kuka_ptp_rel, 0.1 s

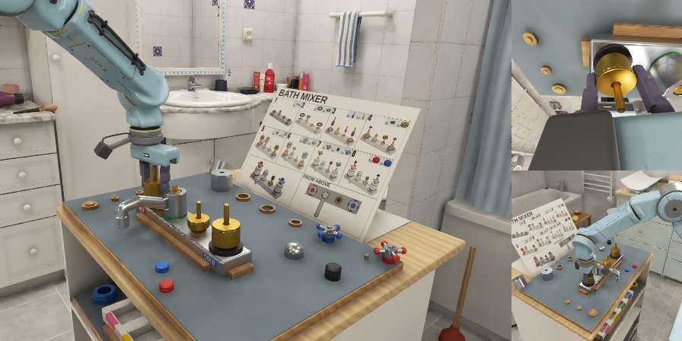R joints -25 34 -3 93 -14 61 -10, 561 207 886, 0 0 -100, 24 -97 0, 46. Torso joints 421. Base. Camera 188 -541 1179, 64 70 -30, 75 -66 4

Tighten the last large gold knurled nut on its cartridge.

PTP_REL {A1 -1.78, A2 0.69, A3 -3.12, A4 -0.97, A5 2.03, A6 0.76, A7 9.81}
GRIP(36.5)
